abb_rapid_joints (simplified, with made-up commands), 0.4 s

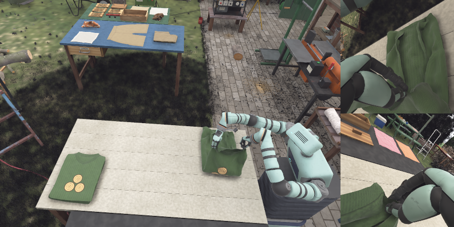R joints 118 34 -42 46 114 -90 19, 726 -12 224, 0 23 -97, 67 72 17, 0, tips 15 36 103, 18 48 106, 5 45 105. L joints 131 44 -61 89 132 -109 56, 532 -19 225, 0 24 -97, -57 80 20, 0, tips 12 -41 102, 18 -46 105, 2 -40 102. Torso joints 75. Base. Camera 1038 794 1372, 0 -69 -73, -100 -4 4
T_ROB_R: MoveAbsJ [118.0,34.2,-41.6,45.8,114.4,-90.1,18.9], v10, fine, tool0;
T_ROB_R: g_MoveTo 0.0;
T_ROB_R: Set_thumb [14.5,35.7,103.2];
T_ROB_R: Set_index [18.1,48.1,105.5];
T_ROB_R: Set_middle [5.1,45.4,104.8];
T_ROB_L: MoveAbsJ [130.9,43.6,-61.1,88.7,131.7,-109.5,55.9], v10, fine, tool0;
T_ROB_L: g_MoveTo 0.0;
T_ROB_L: Set_thumb [12.0,-40.7,101.9];
T_ROB_L: Set_index [18.3,-45.6,105.1];
T_ROB_L: Set_middle [2.2,-39.7,101.9];
Set_torso [75.4];
Set_base [0.0,0.0,0.0];

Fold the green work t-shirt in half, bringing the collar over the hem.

T_ROB_R: MoveAbsJ [118.1,34.1,-41.6,45.8,114.3,-90.1,19.0], v300, fine, tool0;
T_ROB_R: Set_thumb [19.2,70.5,79.9];
T_ROB_R: Set_index [15.5,21.1,90.3];
T_ROB_R: Set_middle [4.1,32.7,97.5];
T_ROB_L: MoveAbsJ [130.9,43.8,-61.1,89.0,131.7,-109.5,55.9], v300, fine, tool0;
T_ROB_L: Set_thumb [18.7,-71.5,79.4];
T_ROB_L: Set_index [15.5,-19.4,89.4];
T_ROB_L: Set_middle [4.2,-33.6,98.1];
Set_base [-1.0,-110.0,0.0];
